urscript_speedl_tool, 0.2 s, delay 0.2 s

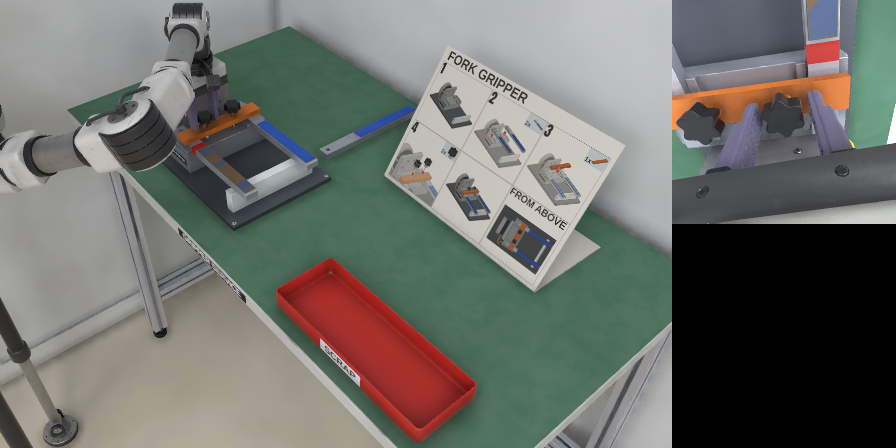R -276 852 1245, 0 100 0, -71 0 -70, 43. Base. Camera 949, 0 68 73, 100 0 0

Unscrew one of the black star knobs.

speedl(in_tool([0.000, 0.000, 0.000, 0.00, 0.00, 0.00]), a=5)
rq_move(255)
set_base([0.000, 0.000, 0.00])
